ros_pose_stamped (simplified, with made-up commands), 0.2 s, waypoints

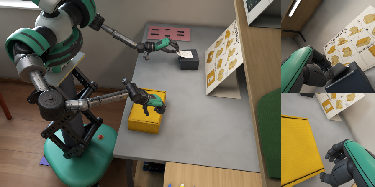R 548 -80 950, 0 1 -100, 58 81 1, 35, tips 15 22 125, 21 72 125, 4 72 126, -12 73 121, -28 75 109. L 498 488 910, 76 37 -54, -50 -21 -84, 0, tips 15 -42 123, 21 -54 125, 5 -53 126, -13 -50 121, -28 -51 109. Base. Camera 868 -988 2000, -28 66 -70, 93 38 -1
right_pose: {position: {x: 0.5482, y: -0.0797, z: 0.9498}, orientation: {x: 0.307, y: 0.952, z: 0.003, w: 0.001}}
right_gripper: {position: 0.0354}
right_thumb: {thumb_x: 0.0147, thumb_y: 0.0218, thumb_z: 0.1247}
right_index: {index_x: 0.0208, index_y: 0.0719, index_z: 0.1252}
right_middle: {middle_x: 0.0040, middle_y: 0.0724, middle_z: 0.1255}
right_ring: {ring_x: -0.0121, ring_y: 0.0735, ring_z: 0.1214}
right_little: {little_x: -0.0275, little_y: 0.0750, little_z: 0.1092}
left_pose: {position: {x: 0.4977, y: 0.4875, z: 0.9099}, orientation: {x: -0.738, y: 0.477, z: -0.248, w: 0.408}}
left_gripper: {position: 0.0000}
left_thumb: {thumb_x: 0.0155, thumb_y: -0.0422, thumb_z: 0.1229}
left_index: {index_x: 0.0211, index_y: -0.0540, index_z: 0.1248}
left_middle: {middle_x: 0.0046, middle_y: -0.0530, middle_z: 0.1256}
left_ring: {ring_x: -0.0127, ring_y: -0.0500, ring_z: 0.1209}
left_little: {little_x: -0.0280, little_y: -0.0509, little_z: 0.1093}
base: {forward: 0.0000, left: 0.0000, turn_left: 0.000}

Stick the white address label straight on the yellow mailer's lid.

right_pose: {position: {x: 0.5487, y: -0.0795, z: 0.9498}, orientation: {x: 0.307, y: 0.952, z: 0.003, w: 0.001}}
right_gripper: {position: 0.0353}
right_thumb: {thumb_x: 0.0148, thumb_y: 0.0215, thumb_z: 0.1247}
right_index: {index_x: 0.0208, index_y: 0.0721, index_z: 0.1252}
right_middle: {middle_x: 0.0041, middle_y: 0.0721, middle_z: 0.1257}
right_ring: {ring_x: -0.0122, ring_y: 0.0737, ring_z: 0.1214}
right_little: {little_x: -0.0275, little_y: 0.0753, little_z: 0.1092}
left_pose: {position: {x: 0.4960, y: 0.4863, z: 0.9385}, orientation: {x: -0.737, y: 0.477, z: -0.248, w: 0.408}}
left_thumb: {thumb_x: 0.0156, thumb_y: -0.0491, thumb_z: 0.1204}
left_index: {index_x: 0.0207, index_y: -0.0489, index_z: 0.1229}
left_middle: {middle_x: 0.0047, middle_y: -0.0498, middle_z: 0.1241}
left_ring: {ring_x: -0.0126, ring_y: -0.0497, ring_z: 0.1208}
left_little: {little_x: -0.0280, little_y: -0.0508, little_z: 0.1094}
base: {forward: -0.0001, left: -0.0001, turn_left: 0.000}
